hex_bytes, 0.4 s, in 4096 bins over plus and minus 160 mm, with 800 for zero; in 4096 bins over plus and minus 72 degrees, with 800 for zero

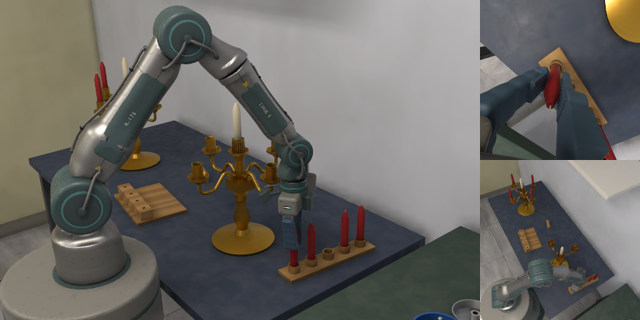R 103 745 1237, 1 100 0, 34 0 94, 19. Base. Camera 841, -2 39 92, 100 5 0

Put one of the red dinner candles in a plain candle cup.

7FF803712800800800FFF800800800
